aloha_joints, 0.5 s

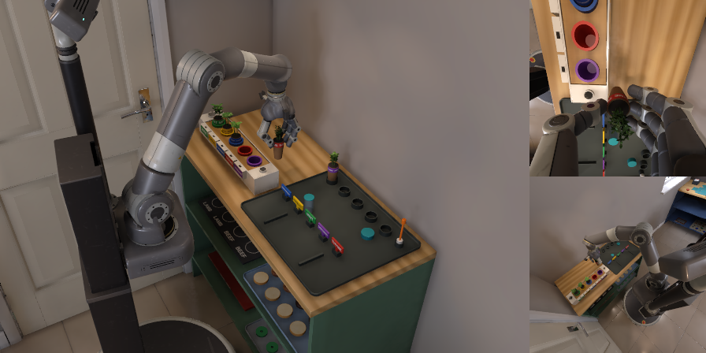R joints -12 25 22 95 -31 70 9, 560 276 174, 5 1 -100, 99 17 5, 34, tips 0 -29 175, 30 24 177, 0 29 178, -30 25 178. Torso joints 742. Base. Camera -47 -1231 1309, 27 73 -62, 94 -35 0
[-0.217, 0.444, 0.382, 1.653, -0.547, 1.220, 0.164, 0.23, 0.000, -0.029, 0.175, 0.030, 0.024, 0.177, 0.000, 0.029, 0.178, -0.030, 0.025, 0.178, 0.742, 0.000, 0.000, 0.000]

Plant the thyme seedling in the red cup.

[-0.398, 0.422, 0.419, 1.688, -0.559, 1.216, 0.391, 0.13, 0.000, -0.025, 0.174, 0.030, 0.025, 0.177, 0.000, 0.023, 0.177, -0.030, 0.025, 0.178, 0.742, 0.000, 0.000, 0.000]
